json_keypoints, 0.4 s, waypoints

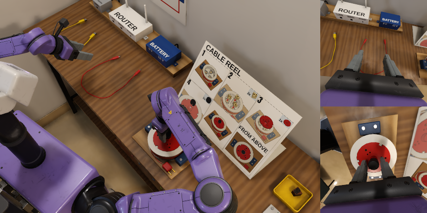R 415 -181 81, 0 0 -100, 99 -16 0, 39. L 474 257 193, 67 -17 -72, -25 -97 0, 59. Camera -13 -525 1089, 42 36 -83, 60 -80 -4
{"right": {"points": [414.8, -181.3, 201.2, 385.8, -176.8, 81.1, 444.1, -186.0, 81.2]}, "left": {"points": [393.2, 277.8, 279.1, 464.0, 218.8, 192.8, 483.4, 295.1, 192.4]}}

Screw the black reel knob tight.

{"right": {"points": [415.0, -181.5, 201.1, 397.1, -204.6, 81.1, 433.2, -158.0, 81.2]}, "left": {"points": [393.2, 277.8, 279.2, 464.1, 218.8, 192.9, 483.4, 295.1, 192.5]}}
